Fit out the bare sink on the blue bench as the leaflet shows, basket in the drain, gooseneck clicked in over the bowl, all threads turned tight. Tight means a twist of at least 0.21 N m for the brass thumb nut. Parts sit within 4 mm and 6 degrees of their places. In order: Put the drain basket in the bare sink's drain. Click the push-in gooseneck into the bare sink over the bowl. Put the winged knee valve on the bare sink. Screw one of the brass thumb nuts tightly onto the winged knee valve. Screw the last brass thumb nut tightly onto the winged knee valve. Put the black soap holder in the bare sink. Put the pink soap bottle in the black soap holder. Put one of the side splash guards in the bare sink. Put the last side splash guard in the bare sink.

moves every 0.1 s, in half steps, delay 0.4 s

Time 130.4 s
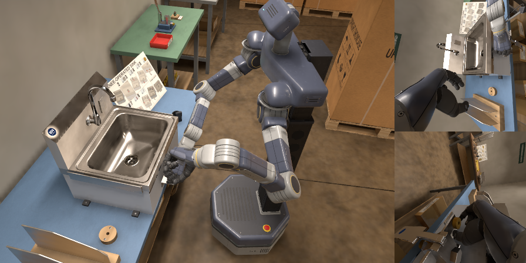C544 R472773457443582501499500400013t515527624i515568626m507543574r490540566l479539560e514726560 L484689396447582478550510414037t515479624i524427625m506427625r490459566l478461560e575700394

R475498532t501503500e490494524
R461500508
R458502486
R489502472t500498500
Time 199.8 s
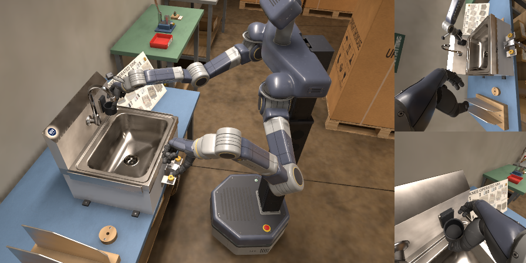C544 R404714525452586482466501594073t515501625i524589626m506589626r490540561l479539555e505691546 L484679396447582478550510414037t515479624i524427625m506427625r490459566l478461560e575690394

R503498504r500500502
Rr500500502
Rt500504500i500497500m500496500l501500500 L504498502
R507500508500494496500t500511500i500489500m500488500 L504498487
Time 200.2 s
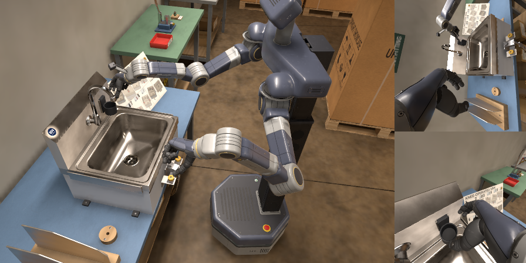C544 R407705526452586481466501594071t515504625i524589626m506590626r490540563l478540558e504692547 L484679397447582478550510414037t515479624i524427625m506427625r490459566l478461560e575690394

R513502515498488490500t500511500i500489500 L504498469
R520506523497480488500t500511500i500489500m500488500e498522532 L503496453
R524508527498472486500t500510500i500495500 L503496444
R525508532495470482500t500502500i500494500m500494500 L504498442
R526508533494468481500t499502500 L505498444
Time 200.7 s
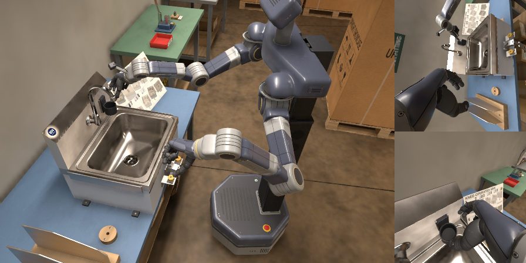C544 R408705527454586481464501593063t515507625i524586626m506586626r490540566l479539559e504692548 L484679395447582478550510414037t515479624i524427625m506427625r490459566l478461560e575690394

R526510533493466483500i500498499m500498499 L504498455
R526510533492468485500t500509498i499496499m500496498r500500499l500500499 L503498470
R526510533490468484500t500502500i500498500m500499500r500500501l500499500 L503496488
R526510533487468485500t501506499i500496500m500497499r500500499l500500499 L503496499
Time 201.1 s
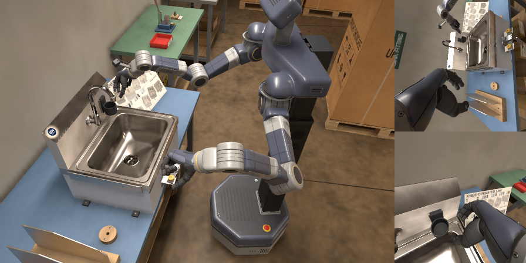C544 R413707532468590471448509585040t515519625i524575626m506574626r490540566l479539559e504698555 L484679383447582479550510414037t515479624i524427625m506427625r490459566l478461560e574687393

R525508532486470487500t500498501i500501501m500502501r500500501l500500501 Le505492498
R522508528487474489500
R519506520490480493500i500502500 L504498502500500500500
R514504513494486495500t500499500
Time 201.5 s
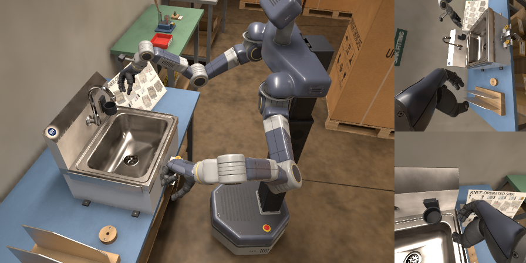C544 R419709538489591460430521568031t515524624i523571625m506570625r490540565l479539559e505703563 L484678375447582478550510414037t515479624i524427625m506427625r490459566l478461560e572685393

R507500508
hold
hold
hold
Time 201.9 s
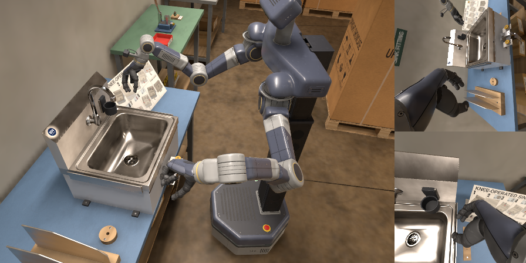C544 R424711543505587451420533550034t515522625i523571626m506571625r490540566l479539560e506705568 L484678375447582478550510414037t515479624i524427625m506427625r490459566l478461560e573684393

hold
L503498504
L502498505
hold
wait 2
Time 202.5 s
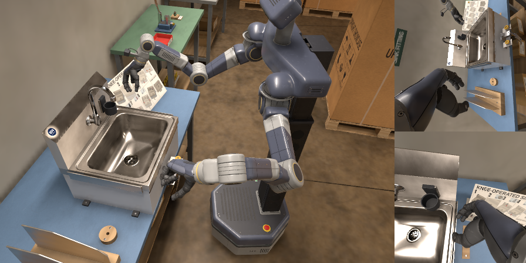C544 R425711544507586450419534548035t515522624i524571625m506572625r490540566l479539560e506705568 L484678375447582478550510414037t515479624i524427625m506427625r490459566l478461560e573684393

B502498498
B510492492
B520483484
R493506510 B529475476
B537469470
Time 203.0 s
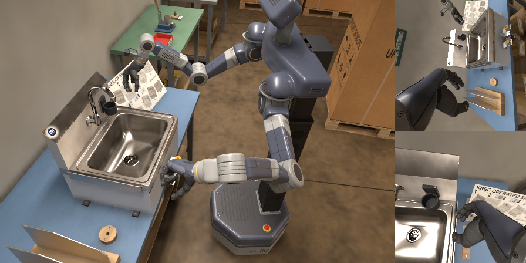C544 R425711544507586450419534548035t515522624i524571625m506572625r490540566l479539560e506705568 L484678375447582478550510414037t515479624i524427625m506427625r490459566l478461560e573684393

R496504509 B542464465
R501500503498498499500 B544461462
B545461462
B543463464
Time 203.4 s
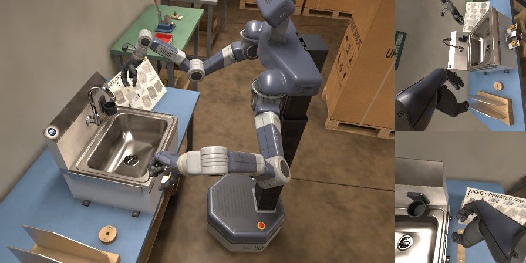C544 R419711557504587450421534552035t515522624i524571625m506572625r490540566l479539560e500705579 L470678386445582481546511412037t515479624i524427625m506427625r490459566l478461560e559684400

B538466468
B532472473
B524480480
B514488488
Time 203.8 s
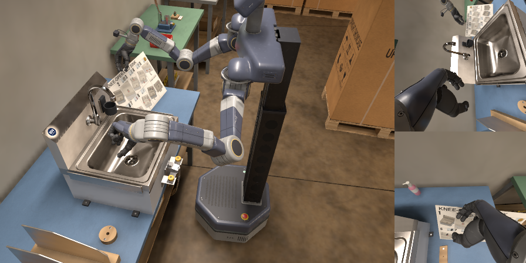C544 R403712595500586449428535559035t515522624i524571625m506572625r490540566l479539560e487705606 L435678419444582487536510407037t515479624i524427625m506427625r490459566l478461560e526684422

R506494492
hold
hold
hold
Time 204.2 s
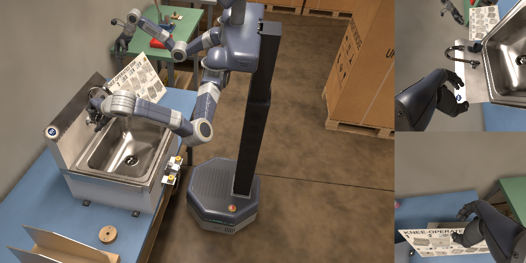C544 R396712624496586449433535565035t515522624i524571625m506572625r490540566l479539560e480705627 L412678446443582492528509404037t515479624i524427625m506427625r490459566l478461560e503684440

hold
hold
hold
hold
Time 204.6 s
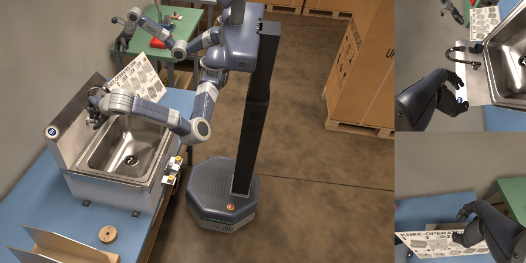C544 R396711624495586450433534566035t515522624i524571625m506572625r490540566l479539560e480705629 L412678446443582493527510404037t515479624i524427625m506427625r490459566l478461560e502684442

hold
R504498500 L504498500
R501502503498498499500
R500508504496494500500
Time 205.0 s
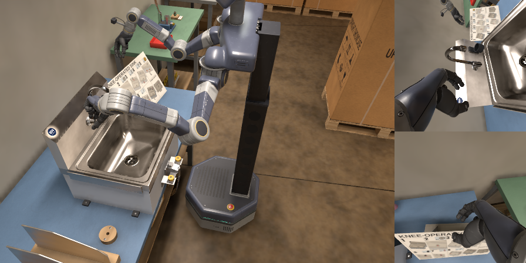C544 R395712626495586449433535566035t515522624i524571625m506572625r490540566l479539560e480704629 L410678448443582492527510404037t515479624i524427625m506427625r490459566l478461560e501684442

R501514503492490498500
R501522503488484497500
R499526502486480497500
R497532501483478498500
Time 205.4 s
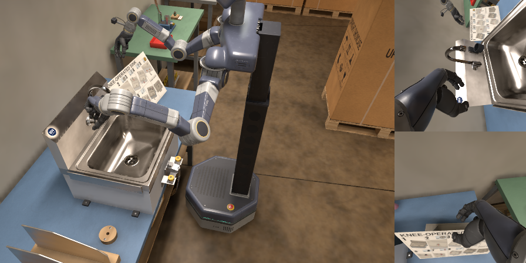C544 R396712625496586449433535565035t515522624i524571625m506572625r490540566l479539560e480704629 L411678447443582492527510404037t515479624i524427625m506427625r490459566l478461560e501684442

R497532501481478498500
R499530502483482498500
R499524502487484500500
R502518501489488499500
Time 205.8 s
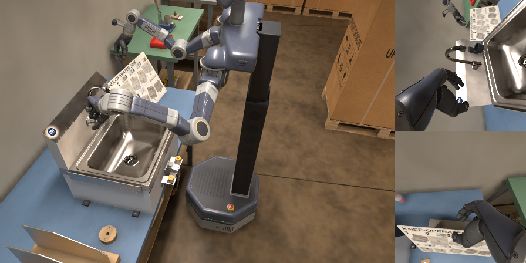C544 R395716625504581442427542554035t515522624i524571625m506572625r490540566l479539560e480704630 L411678447443582492527510404037t515479624i524427625m506427625r490459566l478461560e501684442

R502510501492494498500
hold
R504500502
hold
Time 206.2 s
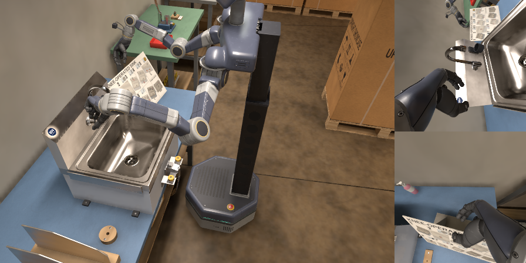C544 R395723624514573433420549536035t515522624i524571625m506572625r490540566l479539560e479702632 L411678447443582492527510404037t515479624i524427625m506427625r490459566l478461560e501684442

hold
R512512499
R517524497500498500500
R520528496
R518526495
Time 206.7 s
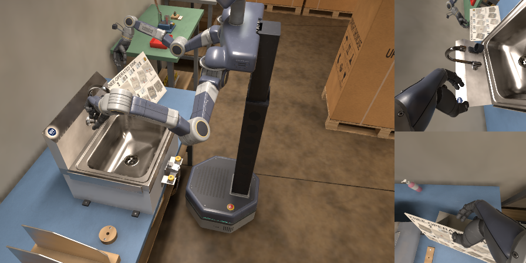C544 R394724624517571431420550532035t515522624i524571625m506572625r490540566l479539560e479701633 L411678447443582492527510404037t515479624i524427625m506427625r490459566l478461560e501684442

R518524495
R515518496
R510510498
R504504500500500500500
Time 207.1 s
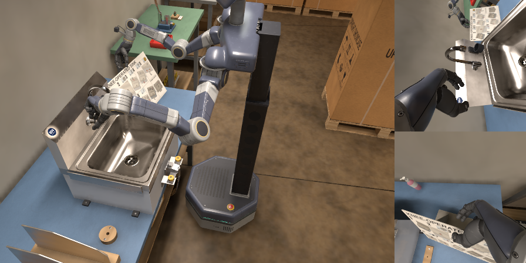C544 R397729623517571432420550532035t515522624i524571625m506572625r490540566l479539560e481706632 L411678447443582492527510404037t515479624i524427625m506427625r490459566l478461560e501684442

R504504500t500505500i500496500m500495500
hold
Rt500505500i500495500m500494500
Rt500505500i500495500m500494500
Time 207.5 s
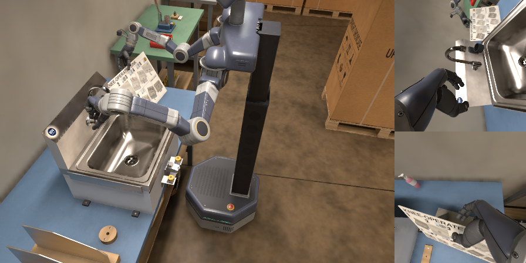C544 R399732623517571432419550532035t515522624i524571625m506572625r490540566l479539560e484710631 L411678447443582492527510404037t515479624i524427625m506427625r490459566l478461560e501684442

Rt500504500i500495500m500494500
Rt500504500i500495500m500494500
Rt500504500i500495500m500494500
Rt500504500i500495500m500494500
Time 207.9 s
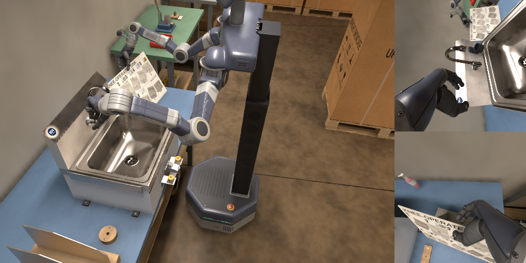C544 R399732623517571432419550532025t515527624i524567625m506566626r490540566l479539560e484710631 L411678447443582492527510404037t515479624i524427625m506427625r490459566l478461560e501684442

Rt500504500i500495500m500494500
Rt500505500i500495500m500494500
Rt500505500i500495500m500495500
Rt500505500i500495500
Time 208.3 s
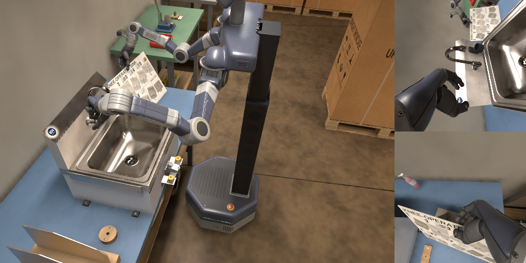C544 R399732623517571432419550532013t515532624i524561625m506559626r490540566l479539560e484710631 L411678447443582492527510404037t515479624i524427625m506427625r490459566l478461560e501684442

Rt499500500i500495500
Rt501514495i498494498m499493496r500500499l500500499
Rt503528487i497489494m498486492r500500497l500500497
Rt505538479i496485491m498482488
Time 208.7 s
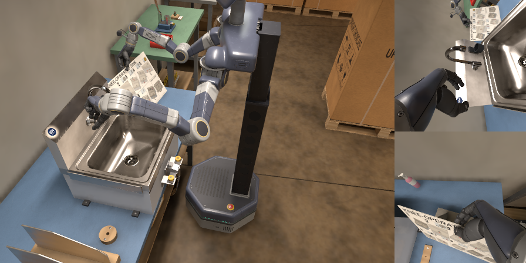C544 R399732623517571432419550532002t515536625i524555626m506552626r490540566l479539560e484710631 L411678447443582492527510404037t515479624i524427625m506427625r490459566l478461560e501684442

Rt505536480r500500497
Rt505537480i497485493m496482489r500500497l501501498
R514496498m497481489l501501498
R525490494i498484492r500500497l501501498
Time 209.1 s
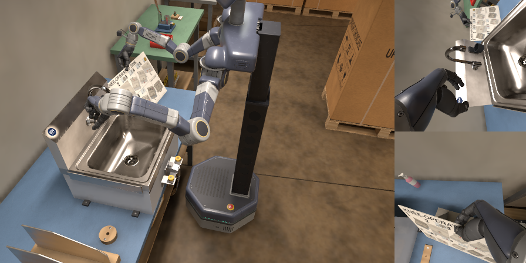C544 R399733622517571432419550532000t515538624i523551624m508550625r490540564l479539558e484710631 L411678447443582492527510404037t515479624i524427625m506427625r490459566l478461560e501684442

R531486491i501483492m498481488r500500497l500500498
R531482491
R532482489t503529485i498488494m498483490r500501497l500500498
R529480490t503528487i498490495m498484491l500501498
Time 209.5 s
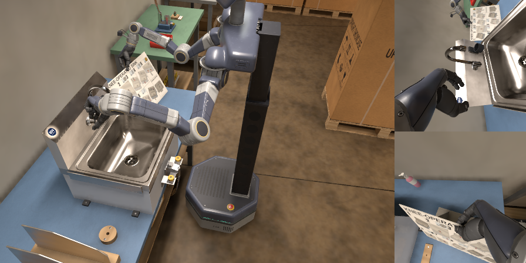C544 R401732622517571432419550532000t514539624i518551624m506551625r490540561l479540555e484711631 L411678447443582492527510404037t515479624i524427625m506427625r490459566l478461560e501684442

R526476493t503531484i498488494m498483489
R522470495t504535481i497487493m498481488r499501499l500501499
R514458498t505537480i497486493m498480487l500501499
R506448501498502499500r499502499
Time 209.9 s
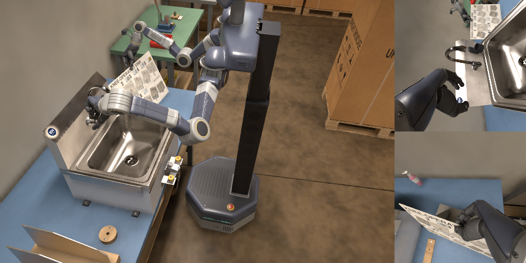C544 R408729619517571432419550532000t515539624i522550624m506551625r490541558l479540553e488716629 L411678447443582492527510404037t515479624i524427625m506427625r490459566l478461560e501684442

R497448507500510500500i501485492
R489454514500518500500
R474462521498524499500i499485493
R462472528498532499500
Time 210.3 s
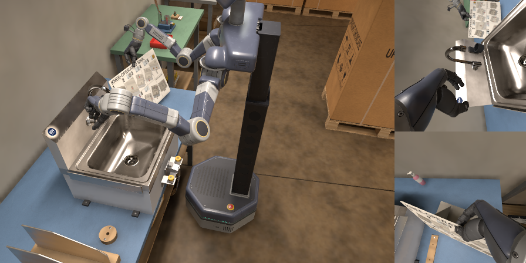C544 R411722618517571432419550532000t514539624i519551624m506551625r490542556l478542551e488716629 L411678447443582492527510404037t515479624i524427625m506427625r490459566l478461560e501684442

R450484534500536500500t505537480i498487494
R445496536500536500500
R447504532500536500500
R453510528500536500500
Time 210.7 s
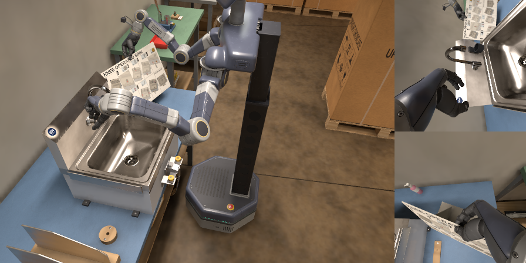C544 R406713621506571430426550544000t515539624i521550624m506551625r490543556l478542551e484711629 L411678447443582492527510404037t515479624i524427625m506427625r490459566l478461560e501684442

R467514522500530500500
R480516515500524500500
R491520509500518500500
R498526504500512500500
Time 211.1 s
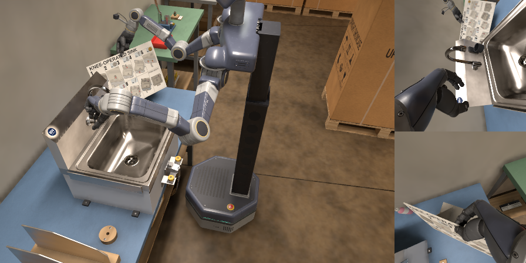C544 R393713628486571431441550563000t515539624i521551624m506551625r490543556l478542551e481706630 L411678447443582492527510404037t515479624i524427625m506427625r490459566l478461560e501684442

R501530503
R504530502500502500500
R504530502500502500500
R503530504
